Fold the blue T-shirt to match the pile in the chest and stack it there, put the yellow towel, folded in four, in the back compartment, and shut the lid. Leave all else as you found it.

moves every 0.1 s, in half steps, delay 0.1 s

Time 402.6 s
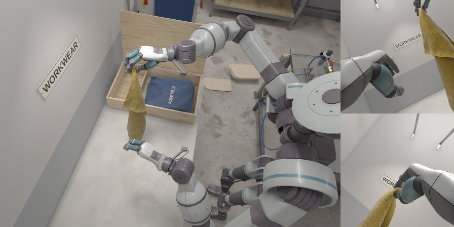C557 R468668418427567489434426488000t521552652i530570654m506567653e609672504 L472727350438568539568572484050t521477653i530407655m506407655e570789254

R499498502501486496500 L487484508515508480500
R499498502501486496500 L489486509515510480500
R499500502502486494500 L489486509515510480500
R499498502502484494500 L487486508515508480500m500501500
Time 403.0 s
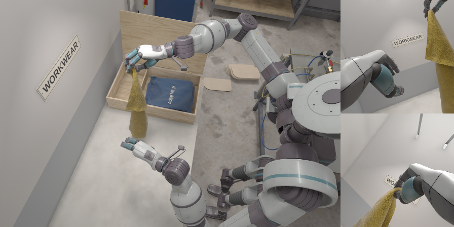C557 R468668418430569483433428481000t521552652i530570654m506567653e611670505 L470725352449571549576564486049t522477653i530407655m506407655e565786255

R500498500501484496500e512464496 L487486508515508480500
R499500502501486496500 L487488508517508481500
R499500502502486494500 L487486508517508482500
R499500502502486494500 L489490509515510482500t500499500i500501500
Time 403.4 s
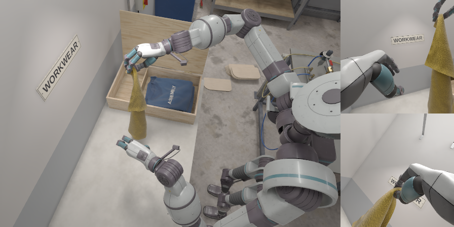C557 R468668418435572476434431472000t521552652i530569654m506567653e613661504 L468722355465570562585552488049t522477653i530407655m506408655e559783259

R500498500502486494500 L487488508515510480500
R499498504502486494500 L487488508515508480500
R497498503501486496500e498482493 L486488510515508480500
R497500503501486496500e492502497 L488488511515508480500
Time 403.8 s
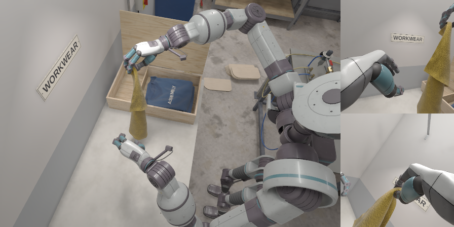C557 R468667418440575471435434464000t521552651i530569654m506567653e614654502 L466719357480567572590541487047t522476653i530408655m506408655e555781262

R497500501502486494500 L488488511515508482500
R500496500502486494500 L486486510515508482500m500501500
R499500502501486496500 L486492510515510480500
R497500501501486496500 L486490510515510480500
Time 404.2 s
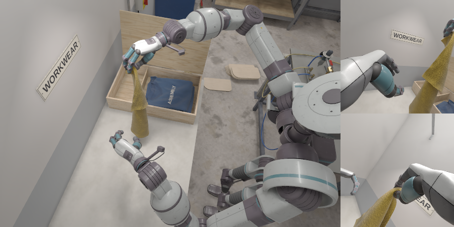C557 R468667418446577466436436456000t521552651i530569654m506567653e610661502 L464716360495560580595529485047t522476653i530408655m506408655e551780267

R497500501501486496500 L486488510517508482500
R498498499501486496500 L488488511517508481500
R500500500502486494500 L489492509515508480500
R499498502502486494500i498478490 L488490511515508480500
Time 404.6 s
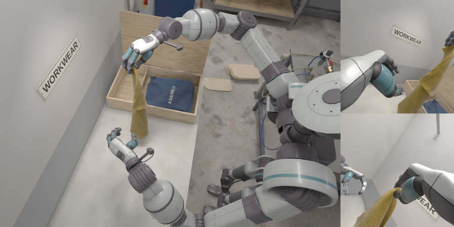C557 R468668418452579462440439449000t521552651i530569654m506567653e606668502 L462714363509550586597517480047t522476653i530408655m506409655e548778271

R497500501501486496500 L488492511515508480500t500499500i500501500
R497502501501486496500m500491496 L488492511515510480500
R497500501502486494500 L488488511515510482500
R497498501501486496500e480504491 L488490511514508484500
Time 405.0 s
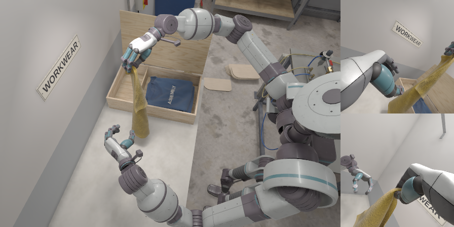C557 R468668418459581459443442442000t518552651i524570654m505568653e601672500 L460711365522537590597505475046t522475653i530409655m506409655e546777277

R500498500499490497500 L494496506510504489500
hold
R503496499500500500500
hold
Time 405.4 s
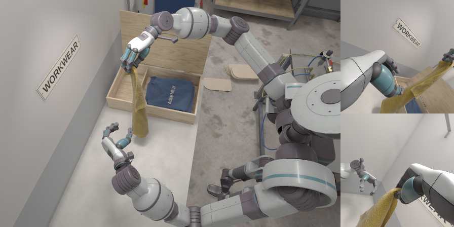C557 R468667418462582456446442439000t518552651i524570654m505567653e599672500 L458710367527530591596500472046t522475653i530409655m506409655e545777279

R500502500
hold
R496500501 L497500501
L497502501
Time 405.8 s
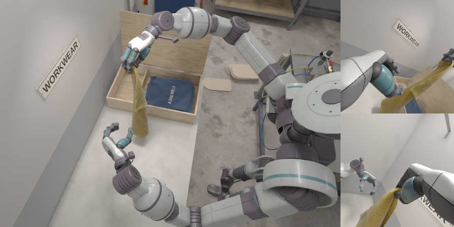C557 R468667418462582457446443439000t518552651i525570654m505568653e599672499 L459710367526531591596500472046t522475653i530409655m506409655e545777279

hold
hold
hold
hold
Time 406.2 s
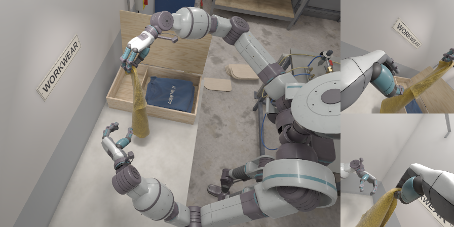C557 R467667418462582457446443439000t518552651i525570654m505568653e599672499 L458710367526531591596500472046t522475653i530409655m506409655e545777279

hold
hold
hold
R500500500
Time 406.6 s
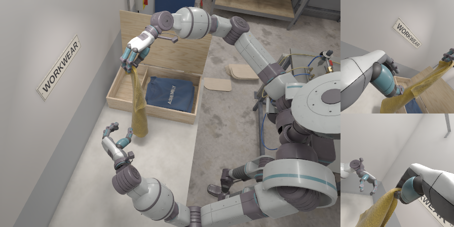C557 R467668418462582457446443439000t518552651i525570654m505568654e599672499 L458710367526531591596500472046t522475653i530409655m506409655e545777279

hold
hold
hold
hold
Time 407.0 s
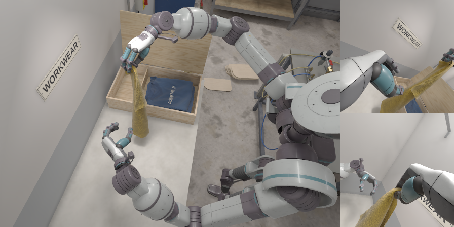C557 R467668418462582457446443439000t518552651i525570654m505568654e599672499 L459710367526531591596500472046t522475653i530409655m506409655e545777279

hold
hold
hold
hold
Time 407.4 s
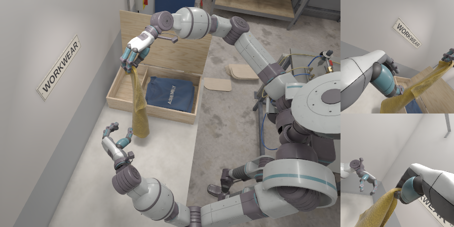C557 R467668418462582457446443439000t518552651i525570654m505568654e599672499 L458710367526531591596500472046t522475653i530409655m506409655e545777279

hold
hold
hold
hold
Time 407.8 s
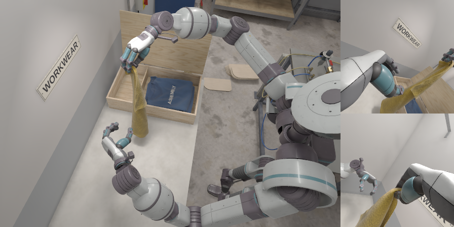C557 R467668418462582457446443439000t518552651i525570654m505568654e599672499 L458710367526531591596500472046t522475653i530409655m506409655e545777279

hold
hold
hold
hold
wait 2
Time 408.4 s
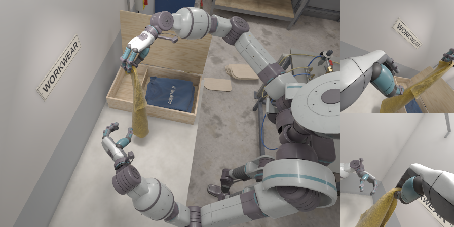C557 R467668418462582457446443439000t518552651i525570654m505568654e599672499 L458710367526531591596500472046t522475653i530409655m506409655e545777279

hold
hold
hold
hold
hold
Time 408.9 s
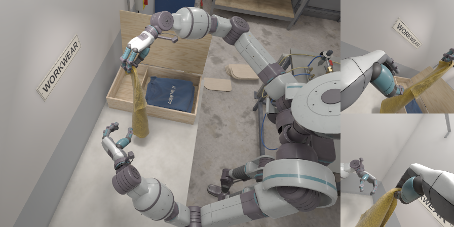C557 R467668418462582457446443439000t518552651i525570654m505568654e599672499 L458710367526531591596500472046t522475653i530409655m506409655e545777279

hold
hold
hold
hold
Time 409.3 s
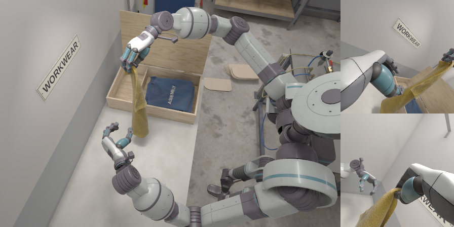C557 R467668418462582457446443439000t518552651i525570654m505568654e599672499 L458710367526531591596500472046t522475653i530409655m506409655e545777279

hold
L505500517498504499500t500499500i500501500
L510502533497508501500i499500500
L513504541497510501500i500501500m500501500
L513506541498510499500
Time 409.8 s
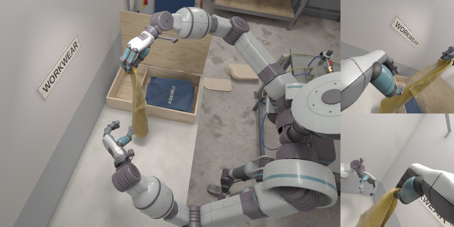C557 R467667418462582457446443439000t518552651i525570654m505568654e599672499 L460710370529532590595500469045t522475653i530410655m506409655e544777280

L512504538498508499500m500501500
L512502538497508501500
L512500538497510501500
L513502541500510500500
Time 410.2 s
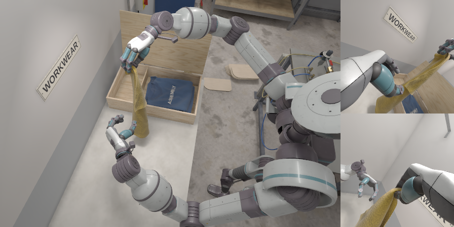C557 R467668418462582457446443439000t518552651i525570654m505568654e599672499 L463711379536533587593500462044t522474653i530410655m506410655e542775285

L514506539500510500500t500499500m500501500
L513508536497508501500i500501500
L513506534497506501500t500496500i500502500m500501500
L514508532t499498500i500501500m500501500
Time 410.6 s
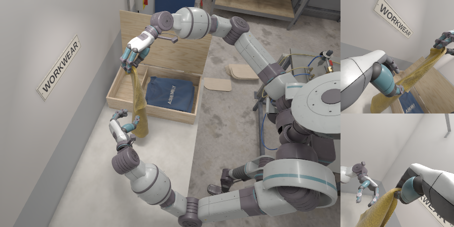C557 R467668418462582457446443439000t518552651i525570654m505568654e599672499 L466712388541535584590500456043t522474653i530411655m506411654e541775289

L515510531t500497500i500502500m500501500
L515512529t499500500i499500500
L515512529i500501500m500501500
L514512528m500501500e514512522
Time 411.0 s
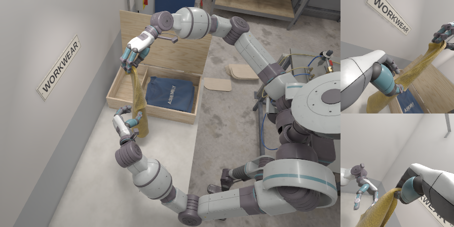C557 R467668418462582457446443439000t518552651i525570654m505568654e599672499 L469714393542535584589500455039t522471653i530412655m506412654e542776292

L512510527
L511510523t500498500i500501500m500502500
L509508516t501497500m500501500
L505504510t501490498i500506499m500503499
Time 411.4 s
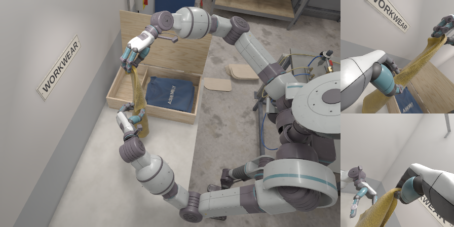C557 R467668418462582457446443439000t518552651i525570654m505568654e599672499 L472717399542535584589500455037t521471653i530413655m506413654e544778296

Lt500498500i500501500m500501500
Lt500501500
Lt499502501i500500501m500501501
Lt500499500i500501500m500501500
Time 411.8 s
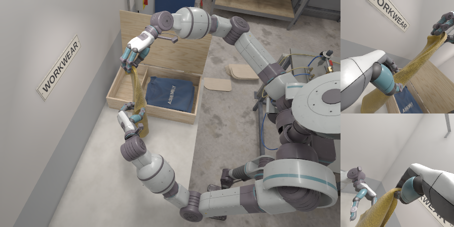C557 R467668418462582457446443439000t518552651i525570654m505568654e599672499 L472717400542535584589500455032t521468653i530415655m506415655e544778296

Lt501491498i500506499m500503499
Lt500498500i500503500m500503500
Lt500495499i500504499m500502499
Lt501486497i500509498m500505499
Lt500500501i500502500m500502500
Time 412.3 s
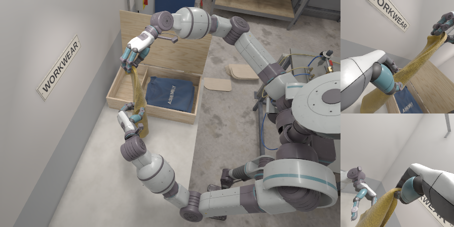C557 R467668418462582457446443439000t518552651i525570654m505568654e599672499 L472717400542535584589500455022t522462652i530420654m506418654e544778296

Lt500502501i500499501m500500501
Lt500497499i500503500m500502500
Lt499501501i500501501m500502501
Lt500498500i500501500m500501500
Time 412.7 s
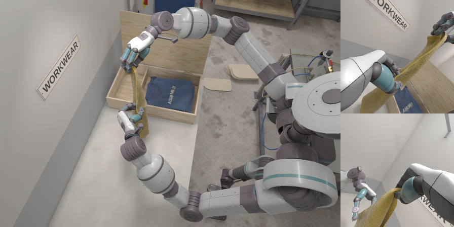C557 R467668418462582457446443439000t518552651i525570654m505568654e599672499 L472717400542535584589500455014t522457652i530425654m506421654e544778296

Lt501491498i500506498m500504499
Lt500501500i500501500m500502500
Li500498501m500499500
Lt499500500i500500501m500501500
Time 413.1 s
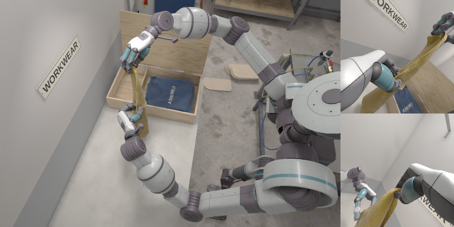C557 R467668418462582457446443439000t518552651i525570654m505568654e599672499 L472717400542535584589500455009t522455652i530427654m506424654e544778296

Lt499502501i500500501m500501500
Lt500498500i500502499m500501500
Lt501492498i500507498m500503499
Lt500500501i500501500m500501500
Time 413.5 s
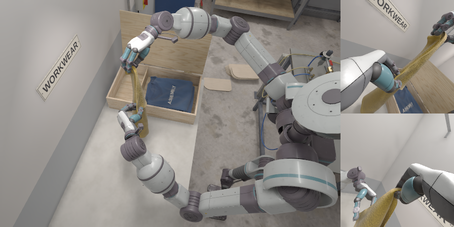C557 R467668418462582457446443439000t518552651i525570654m505568654e599672499 L472717400542535584589500455010t521456653i530427654m506424654e544778296

Lt500503501i500497501m500499501
Lt500495499i500502499m500502500
Lt502484494i500510496m500506498
Lt502482494i499512496
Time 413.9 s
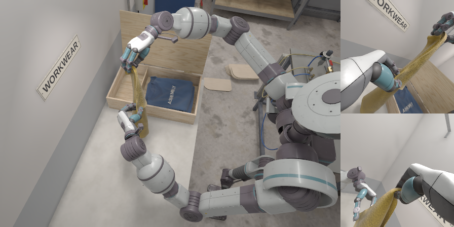C557 R467668418462582457446443439000t518552651i525570654m505568654e599672499 L472717400542535584589500455004t522452652i530430653m506426654e544778296

Lt503476490i499516494m500508497
Lt503473488i499518493m500507497
Lt503472487i500519492
Li500520492m501505498
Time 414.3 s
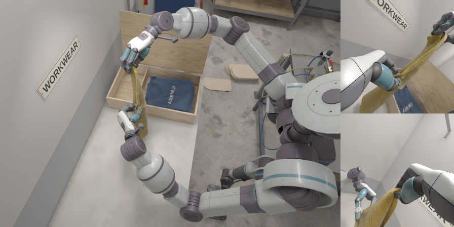C557 R467668418462582457446443439000t518552651i525570654m505568654e599672499 L472717400542535584589500455000t522449651i529430653m506433651e544778296

Lt503472487
hold
Li497521491m500505498
hold
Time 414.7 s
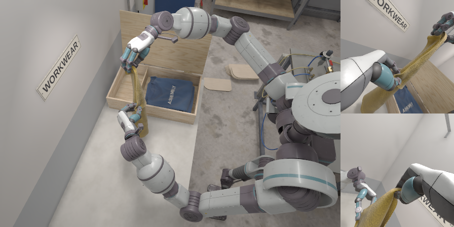C557 R467668418462582457446443439000t518552651i525570654m505568654e599672499 L472717400542535584589500455000t523449651i532430654m506433652e544778296

Lt503472487
hold
hold
hold
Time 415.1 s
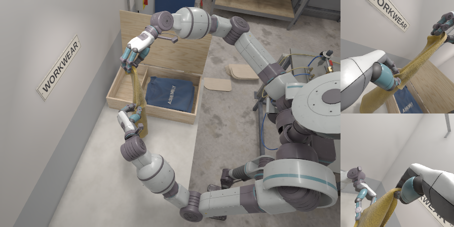C557 R467668418462582457446443439000t518552651i525570654m505568654e599672499 L472717400542535584589500455000t521449651i529430654m506434651e544778296

hold
L502500501
hold
hold
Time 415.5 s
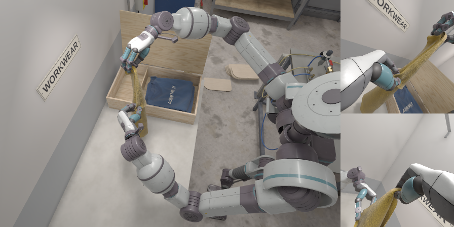C557 R467668418462582457446443439000t518552651i525570654m505568654e599672499 L473717400542535584589500455000t521449651i529430654m506434651e544778296

hold
hold
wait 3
R494504498500506500500 L492494487495496507500
R489506496499512502500 L483488475488492515500
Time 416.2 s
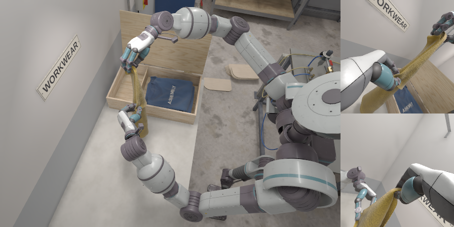C557 R467668418461582457445443440000t518552651i525570654m505568654e599672499 L472717400540536584590501456000t521449651i529430654m506434651e544778295

R489506494499514504500 L480484467487490519500
R489508494499516504500 L480486467487490519500
R487508495499516502500 L479488469487490519500
R487508495499514502500 L480486472485490518500
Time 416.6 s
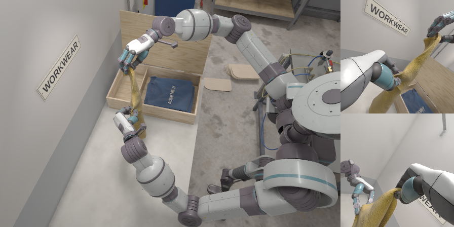C557 R464670417455581461439441447000t518552651i525570654m505568654e601669500 L467714393528549582592510463000t521449651i529430654m506434651e541774289

R487508495499514504500 L480486472485492518500
R487512495499516504500 L481486470487492519500
R487510495501516504500 L479484469487490519500
R489510494501516503500 L481482470487490519500t504472487
